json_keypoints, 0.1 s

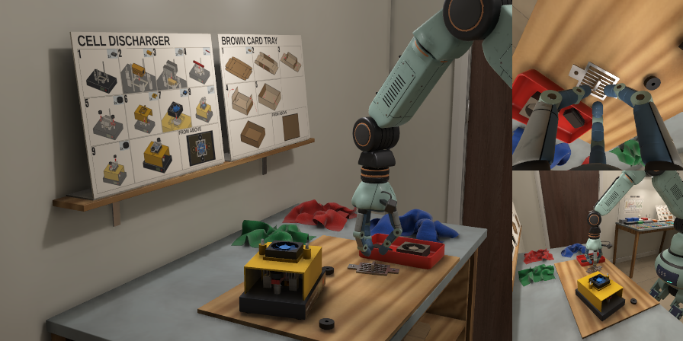R 450 -197 60, 0 1 -100, 97 22 0, 23, tips 0 -20 146, 17 10 147, -17 10 146. Base. Camera -24 1043 495, 52 -83 -20, -85 -53 -1
{"arm": {"points": [450.4, -197.3, 179.8, 429.1, -201.5, 59.8, 471.4, -191.9, 59.8], "thumb": [0.0, -19.9, 146.2], "index": [16.8, 9.9, 146.7], "middle": [-17.0, 9.9, 146.5]}, "base": [0.0, 0.0, 0.000]}

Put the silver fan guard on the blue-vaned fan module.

{"arm": {"points": [449.9, -196.2, 162.9, 428.1, -200.6, 42.9, 471.0, -190.7, 42.9], "thumb": [0.0, -20.3, 146.5], "index": [17.1, 10.4, 146.8], "middle": [-17.3, 10.0, 146.6]}}
